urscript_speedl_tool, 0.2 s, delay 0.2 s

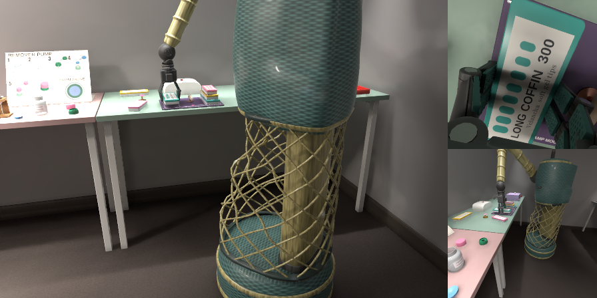R -289 396 1793, 0 100 0, 97 0 25, 74. Base. Camera 1233, 0 36 93, 100 1 0

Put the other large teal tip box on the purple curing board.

speedl(in_tool([-0.001, 0.002, 0.008, 0.00, 0.00, 0.00]), a=5)
rq_move(97)
set_base([0.000, 0.000, 0.00])
